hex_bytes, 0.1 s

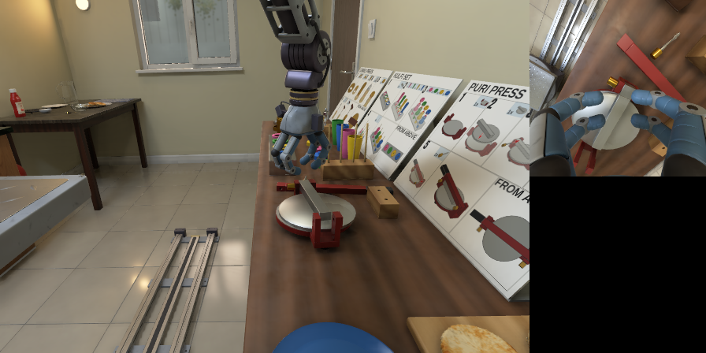R 75 245 654, -2 100 4, 81 0 58, 34, tips 18 -25 131, 18 25 131, -18 26 130, -18 -25 131. Base. Camera 331, -1 37 93, 100 3 0

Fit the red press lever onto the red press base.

7D08437D17EB7D69AABA0800800800800800800800800800800800800800800800
